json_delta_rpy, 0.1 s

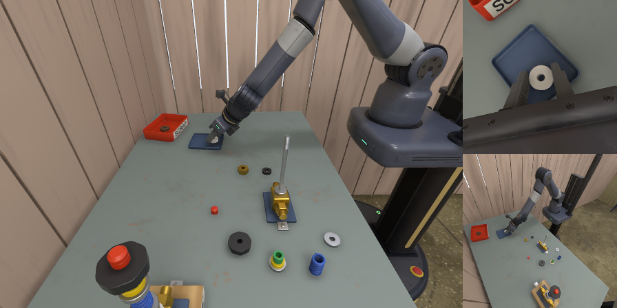R 662 -15 27, 54 -33 -77, -52 -85 0, 36. Base. Camera 567 711 444, 4 -83 -56, -100 -2 -3

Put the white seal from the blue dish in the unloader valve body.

{"arm": {"position": {"x": -4.3, "y": 7.5, "z": 15.7}, "rotation": {"roll": 0.0, "pitch": 0.1, "yaw": 0.8}, "grip": 0.00}}
